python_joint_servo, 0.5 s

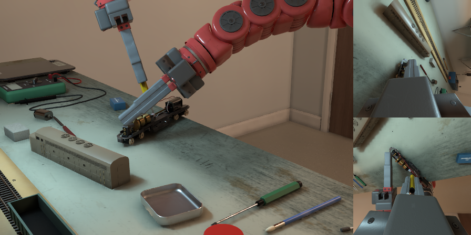R joints 62 25 -29 0 2 -31 23, 587 -246 951, -15 28 -95, -47 -87 -18, 10. L joints -28 9 -10 15 -48 -13 110, 653 -186 899, 79 -22 -57, 44 -45 78, 0. Torso joints 830. Camera 991 447 1140, -54 -78 -32, -82 58 -3
right.servo_j([1.086, 0.434, -0.509, 0.001, 0.040, -0.535, 0.404])
right.gripper.move(0.010)
left.servo_j([-0.495, 0.155, -0.169, 0.257, -0.835, -0.220, 1.920])
left.gripper.move(0.000)
torso.move(0.830)

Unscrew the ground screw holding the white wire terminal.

right.servo_j([1.096, 0.433, -0.513, -0.001, 0.041, -0.533, 0.217])
right.gripper.move(0.001)
left.servo_j([-0.493, 0.156, -0.168, 0.255, -0.834, -0.220, 1.920])
